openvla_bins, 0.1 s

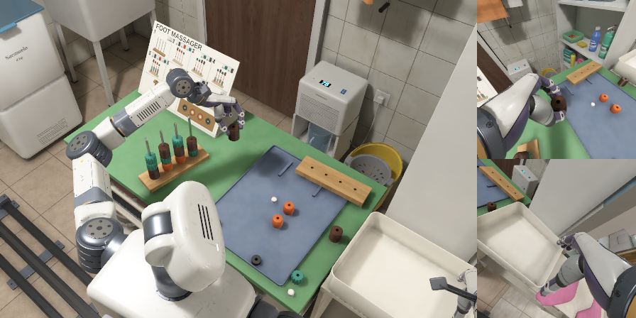R 482 311 938, 0 65 76, 48 -67 57, 96, tips 15 -12 123, 21 106 124, 4 106 125, -13 107 122, -28 104 102. L -16 -96 1332, 31 86 41, -78 48 -41, 29, tips 15 -24 124, 24 -67 125, 6 -68 125, -10 -43 56, -22 -42 51. Base. Camera 1186, 0 -65 -76

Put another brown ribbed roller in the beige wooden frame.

128 128 128 128 128 128 255 128 128 128 128 128 128 128 128 128 128 128 128 128 128 128 112 118 130 128 128 128 38 128 128 128 128 128 128 128 128 128 128 128 128 128 128 128 128 128 128
